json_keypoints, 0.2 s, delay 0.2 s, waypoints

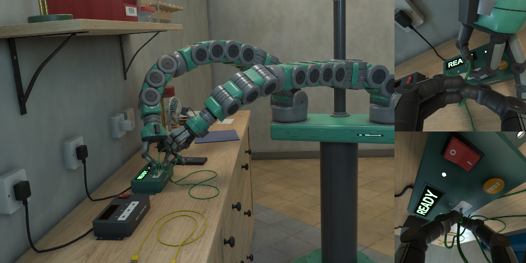R 807 -483 862, 43 32 -84, -76 63 -15, 43, tips 0 -9 143, 12 96 134, -12 6 146. L 806 -429 918, 40 -68 -62, -88 -9 -47, 0, tips 0 8 130, 12 -3 130, -12 -3 132. Camera 1986 240 1279, -88 -42 -22, -42 91 -8
{"right": {"points": [755.6, -522.1, 963.7, 831.1, -503.1, 867.1, 783.1, -463.5, 857.9], "thumb": [0.0, -8.8, 143.2], "index": [11.5, 96.0, 133.9], "middle": [-11.5, 6.2, 145.6]}, "left": {"points": [758.4, -347.2, 992.2, 797.2, -429.6, 913.5, 814.8, -427.9, 922.8], "thumb": [0.0, 7.5, 130.1], "index": [11.5, -3.2, 129.8], "middle": [-11.5, -2.5, 131.8]}}

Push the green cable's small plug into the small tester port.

{"right": {"points": [753.5, -523.8, 963.6, 823.4, -500.4, 865.9, 786.6, -469.9, 858.8], "thumb": [0.0, -4.4, 141.2], "index": [11.5, 96.0, 133.8], "middle": [-11.5, 2.0, 143.9]}, "left": {"points": [758.7, -347.2, 992.5, 797.3, -429.4, 913.5, 814.9, -427.7, 922.8], "thumb": [0.0, 4.6, 128.1], "index": [11.5, -2.4, 129.3], "middle": [-11.5, 1.6, 129.5]}}
